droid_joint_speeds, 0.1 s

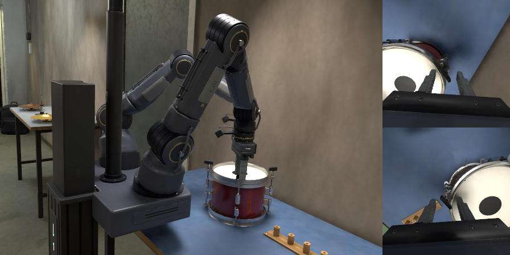R joints 1 16 5 126 -31 44 -126, 347 -218 202, 0 0 -100, 46 89 0, 46. L joints -50 63 -39 71 18 63 124, 521 -46 202, 0 0 -100, 96 29 0, 46. Torso joints 593. Base. Camera -455 -999 575, 58 79 -19, 81 -59 6

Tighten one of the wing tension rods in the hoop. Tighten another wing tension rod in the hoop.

[0.28, -0.01, 0.30, 0.02, -0.11, 0.00, -1.83, 0.95, -0.24, 0.20, -0.53, 0.00, 0.56, 0.13, 1.60, 0.95, 0.000, 0.000, 0.000, 0.00]
